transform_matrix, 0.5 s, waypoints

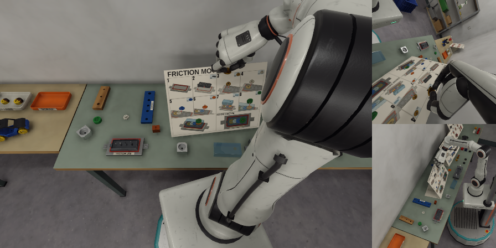R 495 -167 1061, 43 -12 -90, 9 99 -9, 0, tips 25 51 154, 26 80 156, 9 64 89, -14 61 79, -31 59 72. Camera 8 136 1523, 53 -15 -83, -28 -96 0
matrix: -0.900 0.088 0.427 0.495 0.042 0.992 -0.116 -0.167 -0.434 -0.087 -0.897 1.061; gripper: 0.000; thumb: 0.025 0.051 0.154; index: 0.026 0.080 0.156; middle: 0.009 0.064 0.089; ring: -0.014 0.061 0.079; little: -0.031 0.059 0.072

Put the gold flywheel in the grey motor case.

matrix: -0.804 -0.456 0.381 0.473 -0.418 0.890 0.184 0.017 -0.423 -0.011 -0.906 0.998; thumb: 0.024 0.057 0.152; index: 0.027 0.074 0.154; little: -0.030 0.059 0.072
